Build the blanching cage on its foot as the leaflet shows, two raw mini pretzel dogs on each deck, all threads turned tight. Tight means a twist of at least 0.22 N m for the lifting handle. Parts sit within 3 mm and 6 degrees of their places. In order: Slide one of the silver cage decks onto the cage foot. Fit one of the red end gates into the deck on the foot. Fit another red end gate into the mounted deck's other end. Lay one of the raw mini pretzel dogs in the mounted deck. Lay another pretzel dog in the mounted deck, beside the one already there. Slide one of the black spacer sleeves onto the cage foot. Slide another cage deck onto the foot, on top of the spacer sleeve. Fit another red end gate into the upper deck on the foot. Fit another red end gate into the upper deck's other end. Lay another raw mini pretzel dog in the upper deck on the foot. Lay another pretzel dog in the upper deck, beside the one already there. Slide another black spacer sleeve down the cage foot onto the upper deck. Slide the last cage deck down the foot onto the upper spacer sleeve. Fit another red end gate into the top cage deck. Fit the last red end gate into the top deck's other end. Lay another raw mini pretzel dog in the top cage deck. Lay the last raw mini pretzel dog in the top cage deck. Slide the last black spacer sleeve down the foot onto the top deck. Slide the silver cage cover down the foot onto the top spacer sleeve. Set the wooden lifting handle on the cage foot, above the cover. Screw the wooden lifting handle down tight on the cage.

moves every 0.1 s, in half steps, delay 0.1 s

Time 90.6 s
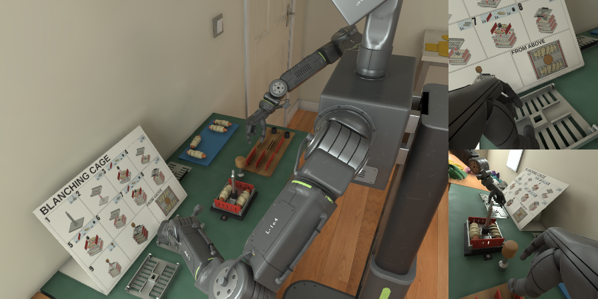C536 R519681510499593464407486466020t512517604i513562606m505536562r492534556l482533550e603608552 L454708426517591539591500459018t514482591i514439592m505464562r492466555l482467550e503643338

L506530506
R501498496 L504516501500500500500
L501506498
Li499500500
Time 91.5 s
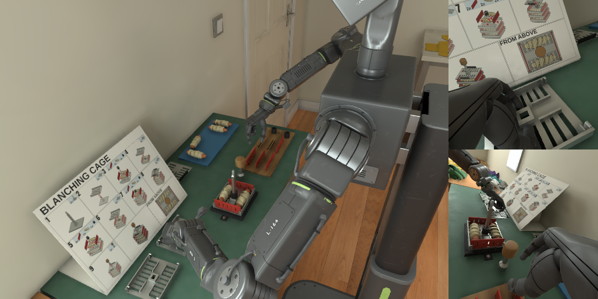C536 R519680510499593463407486466020t512517604i513562606m505536562r492534556l482533550e603608553 L455713429517591539591500459016t514481590i514441591m505464562r492466555l482467550e504647341

Li501505500
Lt500498500i500499500
Lt500498500
Lt499501500i500502500
Lt500498499i501506499m500500499r500500499l500500499
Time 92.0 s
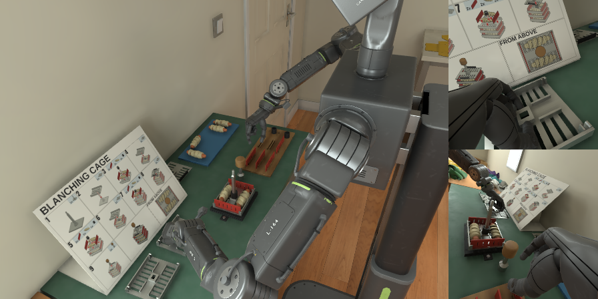C536 R519680510499593463407486466020t512517604i513562606m505536562r492534556l482533550e603608553 L455713429517591538591500459011t515477591i514443591m505464562r491466555l482467550e504647341

Lt500494498i502509497m500500497r500500497l501500498
Lt500493497i501508496
L503498499t500492497i501508496m500500497l501499498
L506484500i501508497m500500497r500500498l501500498
L511464504r500500498
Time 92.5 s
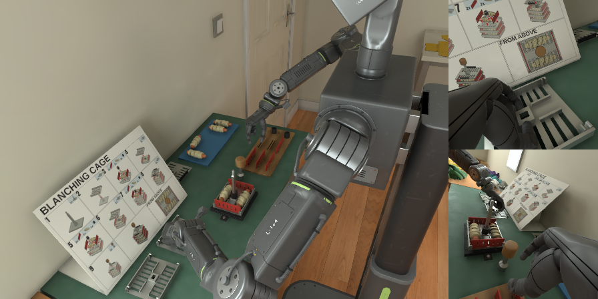C536 R519680510499593463407486466020t512517604i513562606m505536562r492534556l482533550e603608553 L455713429517591538591500459009t515477590i515447591m505464559r491466553l482467548e504647341

L532440512t500493497i501508497m500500497r500500498l500500498
L554422522t500496499i501505498r500500498l500500498
L574410530500502500500t500497499m500500498r500500498e507484479
L586404534t500496498i501506497m500499498r500499498l500499498
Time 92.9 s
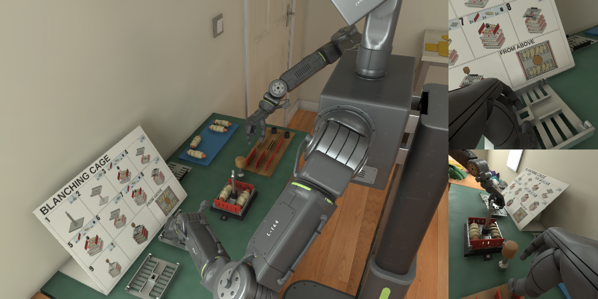C536 R519680510499593463407486466020t512517604i513562606m505536562r492534556l482533550e603608553 L459706431517591538591500459009t515477590i515446592m505463556r492467550l482467545e504646339

L589398535t500495498i501507497
L591398538t500494498
L589396537501502498500t501493497i502508496m500500499r500499499l500499499
L585398536t501492497i502509496
